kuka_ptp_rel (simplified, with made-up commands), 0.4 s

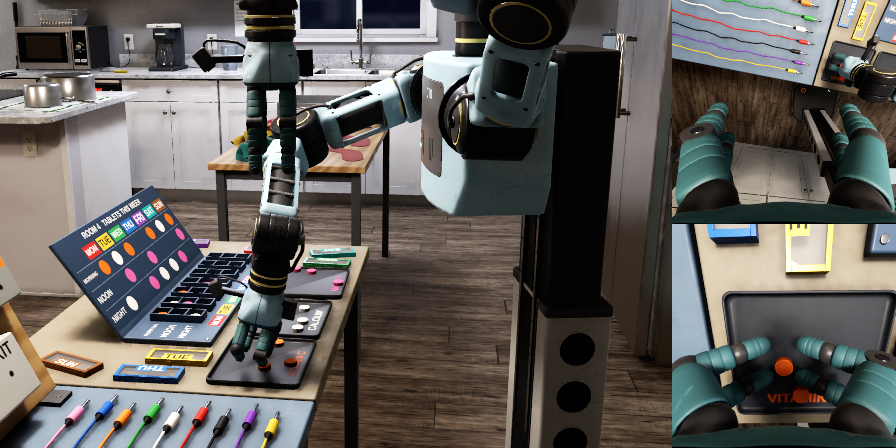R joints 73 -2 -108 81 -117 74 12, 412 79 14, 20 -4 -98, -18 -98 1, 22, tips 19 -19 109, 19 19 109, -19 19 109, -19 -19 109. L joints 3 125 20 116 -49 93 -58, 358 313 400, 0 0 -100, 0 -100 0, 112, tips 19 66 131, 19 -66 131, -19 -66 131, -19 66 131. Torso joints 733. Base. Camera 318 1277 572, -3 -96 -26, -100 4 -1

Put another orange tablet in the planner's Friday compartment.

R: PTP_REL {A1 -0.64, A2 -0.35, A3 -0.45, A4 -0.92, A5 -0.38, A6 -0.62, A7 -0.11}
R: GRIP(11.5)
R: SET_thumb({thumb_x 0.0, thumb_y 2.5, thumb_z 0.0})
R: SET_index({index_x 0.0, index_y -3.3, index_z -1.0})
R: SET_middle({middle_x 0.0, middle_y -3.3, middle_z -1.0})
R: SET_ring({ring_x 0.0, ring_y 3.3, ring_z -1.0})
